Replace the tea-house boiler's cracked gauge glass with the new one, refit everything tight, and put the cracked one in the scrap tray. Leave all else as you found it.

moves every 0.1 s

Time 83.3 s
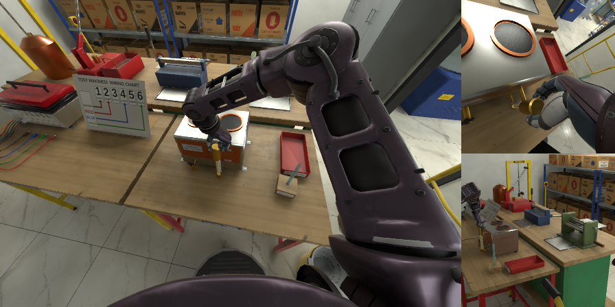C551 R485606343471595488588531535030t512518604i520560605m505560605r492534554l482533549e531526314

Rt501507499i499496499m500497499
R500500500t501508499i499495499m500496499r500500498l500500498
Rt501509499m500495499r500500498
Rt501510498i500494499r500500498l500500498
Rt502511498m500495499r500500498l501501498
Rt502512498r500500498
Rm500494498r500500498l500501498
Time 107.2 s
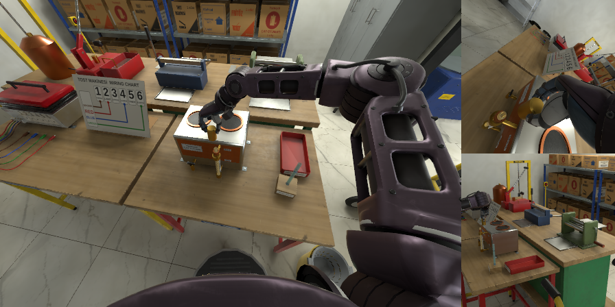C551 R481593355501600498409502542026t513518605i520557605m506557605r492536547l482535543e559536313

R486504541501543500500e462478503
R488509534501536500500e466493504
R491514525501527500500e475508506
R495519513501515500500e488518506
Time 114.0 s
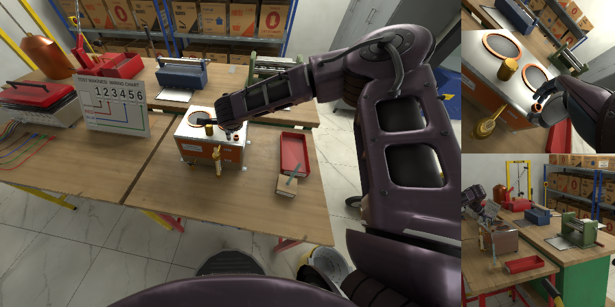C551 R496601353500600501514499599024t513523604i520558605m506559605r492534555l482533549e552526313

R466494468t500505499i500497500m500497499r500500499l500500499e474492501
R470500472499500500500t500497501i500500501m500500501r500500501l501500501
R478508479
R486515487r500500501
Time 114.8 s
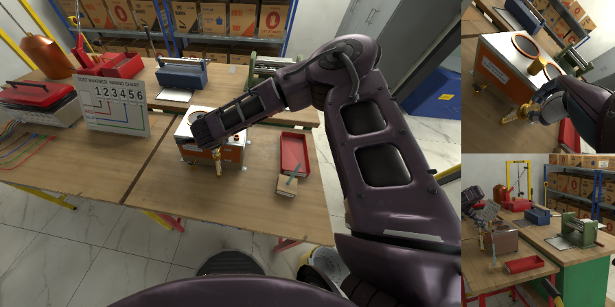C551 R485608343500600500514500599015t513525605i520553606m506553606r492534556l483533550e540529315

R499501499t500505500i500493500m500494500
R499500499t500505500i500494500m500494500
Rt500505500i500493500m500494500
Rt500501499i500494499m500499499
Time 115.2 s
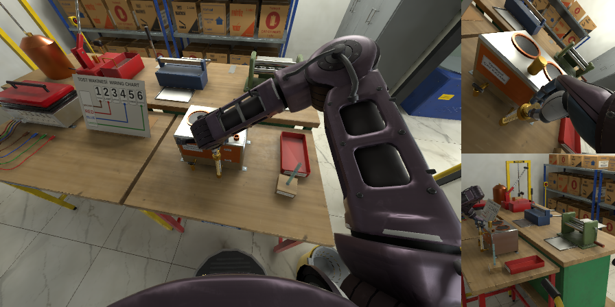C551 R485608343500600500514500599008t513527606i520547606m506549607r492534556l483533550e540530315

Rt500507498i499496499m499497498r500500499l500500499
Rt501512496i499496498m499495497r500500498l500500498
R499499499i499497498r500500497
R499493499l500500498
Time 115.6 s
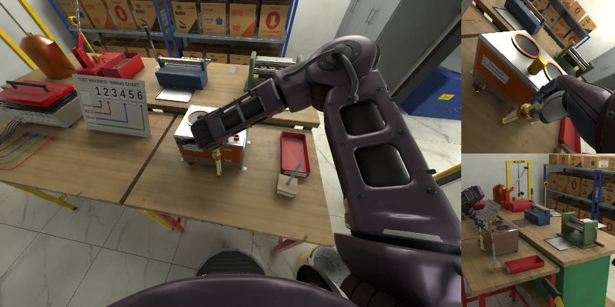C551 R485608343500600500514500599007t512529605i520547606m505549606r492534553l482533549e540530315

R499484499t501510497i499496498r500500498l500500498
R499470499r500500498e505479493
R500458499r500500498l501500498e507471489
R499450499e507467486
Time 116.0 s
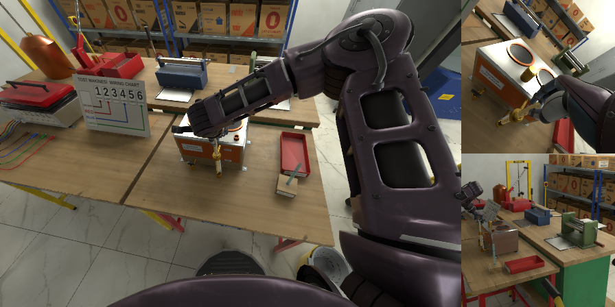C551 R485595343500600500514500599007t512529605i520547605m505549606r492534551l482533546e542523313

R499448499r500500498l500501498e504461481
R499447499e503462480
R499447499e505467480
R500448499t501509497r500501498l500501498e504468477
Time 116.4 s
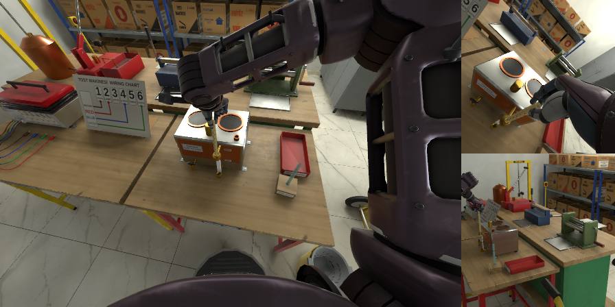C551 R485574343500600500514500599007t512529605i520547605m505549606r492534550l482534545e544508305

R504452499500498499500e506472478
R514461499502493497500e519483484
R526473501503488496500e535495489
R543486503505482493500i499495499r500501499
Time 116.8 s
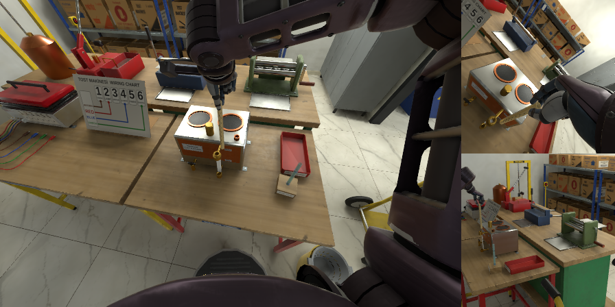C551 R491560343503600502505497600007t513529604i520547605m505549606r492534548l482535543e552501298

R555496503506477491500
R561502504507474490500
R559507505507474490500t501511496i498494497m500494497r499501500e565522478
R555515510507475490500t501512496i498493497m500493497e557528479
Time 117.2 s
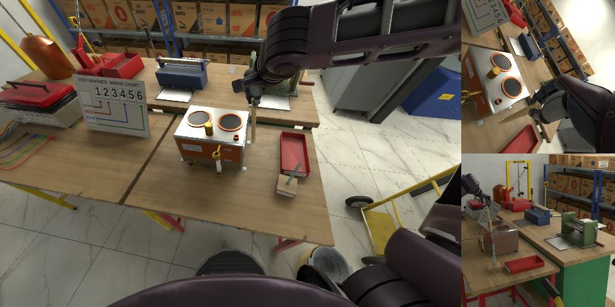C551 R517561346514598516466489593006t513529604i520547605m505549606r492536547l482535543e577507291

R550522515506477491500t501513496e549532481
R547530520506478491500e542536484
R546534522506479492500e536541487
R545536523506479492500e531542488
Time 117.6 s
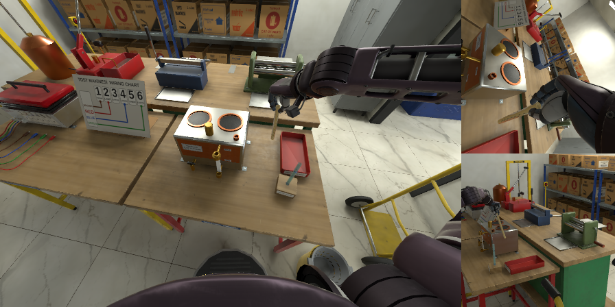C551 R536573355518594529438488578006t513529604i520547605m505549606r491536547l482535543e594521284

R545536523506479492500e525539488
R545536523506479492500e519536490
R546536523506479492500e513533494
R546535524506479491500e510534496
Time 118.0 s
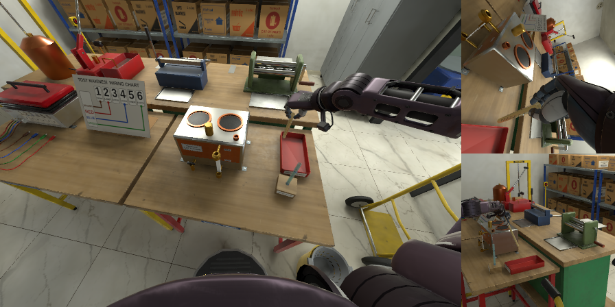C551 R553586363517590539419490558006t513529604i520547605m505549606r491536547l482535543e602536280

R546535524507479491500e506538500
R545535523507479491500e501538506
R544535522506479492500
R536531518505482493500
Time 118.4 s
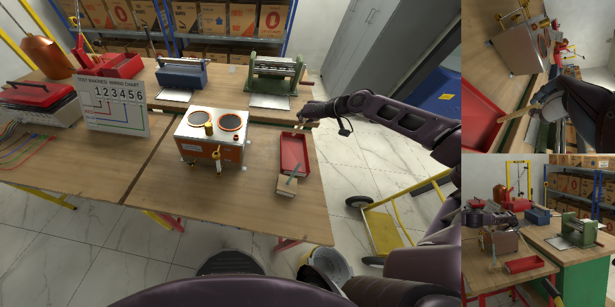C551 R572600373514585551405496532006t513529604i520547605m505549606r491536547l482535543e602550282

R527525514505486495500
R514516508504492496500
R506508503
R501502500501499499500t501511497i499494498m500494497
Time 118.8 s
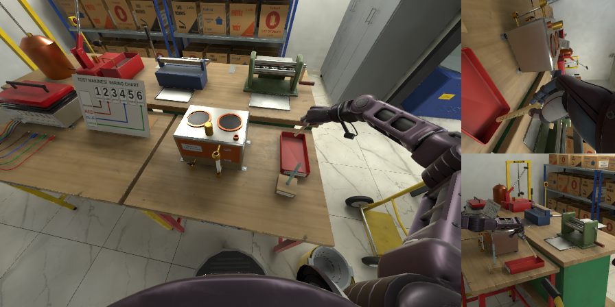C551 R580608378511582556402500520006t513529604i520547605m505549606r491536547l482535543e600557286

R499500499t501509497i499495498
hold
hold
Rm499495498
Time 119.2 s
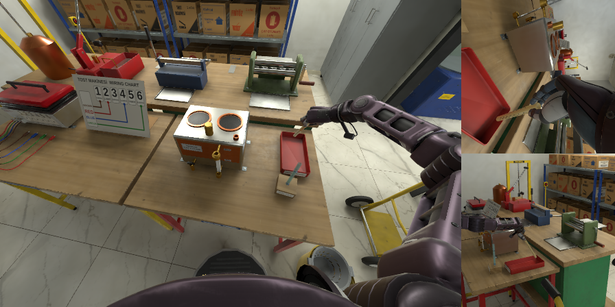C551 R579608378511582556402500519006t512528604i520546605m506549606r491536547l482535543e600558286

hold
hold
hold
R499503500
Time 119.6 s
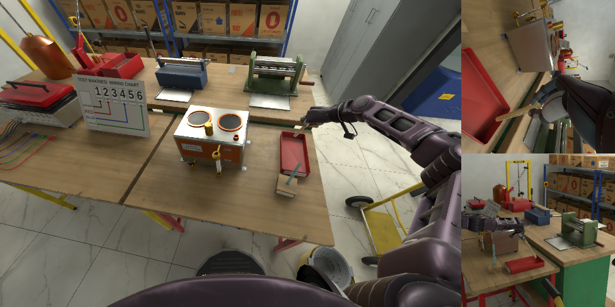C551 R580608378511582556402500519006t512529604i520546605m505549606r491536547l482535543e600558286

R499507501
R499515503
R498520504
R498525501
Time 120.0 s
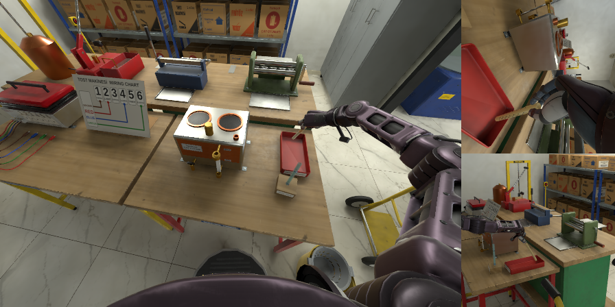C551 R579615379511582556402500519006t512529604i520546605m505549606r491536547l482535543e598561288

R498525497499500500500
R497525487
R496523479498500500500e508504487
R496524472498501500500e512502483
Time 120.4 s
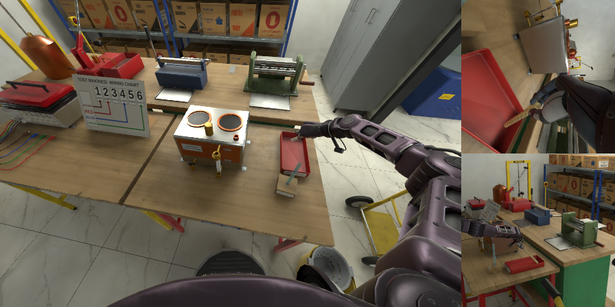C551 R578626374511583555402500519006t513529604i520546605m505548605r491536547l482535543e598565286

R496525472497501500500
R495529473496500500500
R495532476496500500500
R495534480496500501500
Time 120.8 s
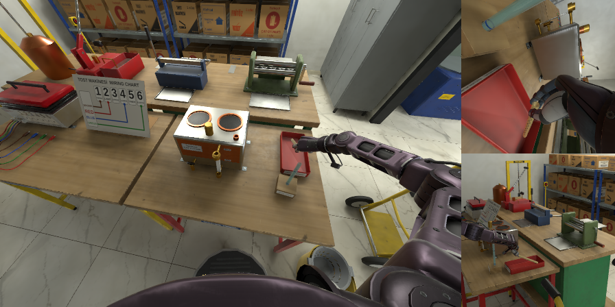C551 R577636365511585551402501520007t512528604i520547605m505548605r491536547l482535543e601568281

R496534483496500501500
R497535486
R497535488497500500500
R498530492497500501500
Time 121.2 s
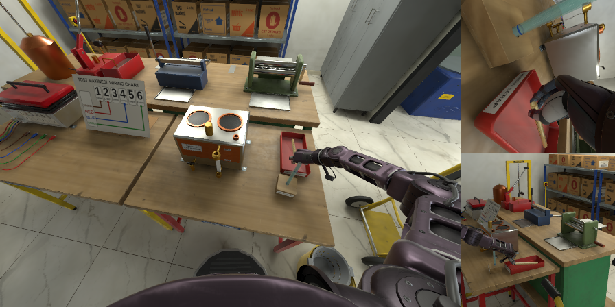C551 R576652358510588547402500520008t513527605i521547606m505548605r491536547l482535543e599576280

R498523495t501508498i498496499m500497499
R499514497499500500500t500503500i499498500m500499500
R499507498t500499500i500501500m500501500
Rt500498499i501503499m500503500
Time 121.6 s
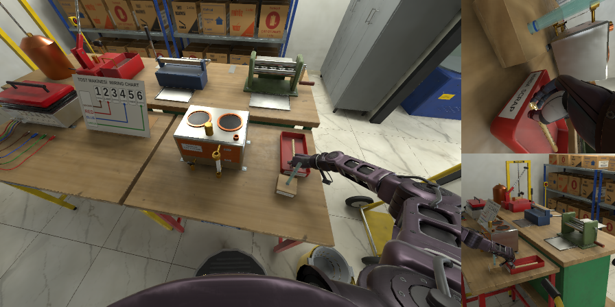C551 R576658357509588546402500520011t512525605i520549606m505549605r491536547l482535543e597580281

R499500499t500496499i501505499m500505500
Rt500492499i501512499m500510500r500500501l500499501
Rt500494500i500510500r500498505l500498504
Rt500498500i499509500r500499504l500499503
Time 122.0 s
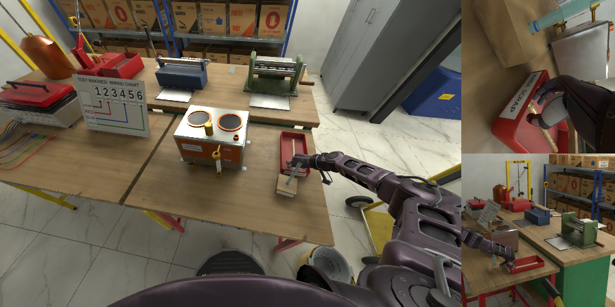C551 R576658357509588546402500520027t512519604i521559605m505558605r491535550l482533545e597580281

hold
Ri499501500m501500500r500500502l501500501
Ri500498500l501500501
Ri500497500l500500501
